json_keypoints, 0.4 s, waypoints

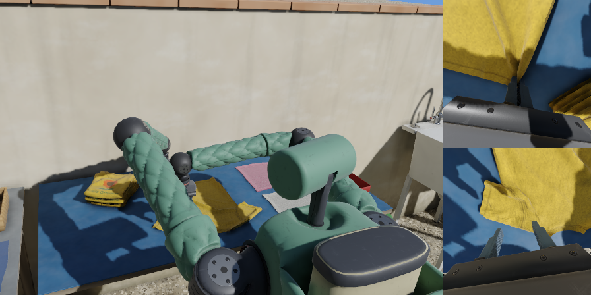R 652 163 888, 2 0 -100, 0 -100 0, 61. L 981 156 823, 0 0 -100, 0 100 0, 3. Base. Camera -539 533 1736, 83 -37 -41, -39 -92 5
{"right": {"points": [650.1, 162.8, 1008.3, 652.0, 203.3, 888.3, 651.8, 122.7, 888.2]}, "left": {"points": [980.7, 155.5, 943.0, 980.6, 167.5, 823.1, 980.6, 144.1, 823.0]}, "base": [0.0, 0.0, 0.000]}

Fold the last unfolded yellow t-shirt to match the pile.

{"right": {"points": [673.0, 216.0, 970.8, 687.3, 244.3, 851.7, 687.5, 187.9, 851.7]}, "left": {"points": [981.1, 156.6, 942.4, 981.0, 166.9, 822.5, 981.0, 146.9, 822.4]}}
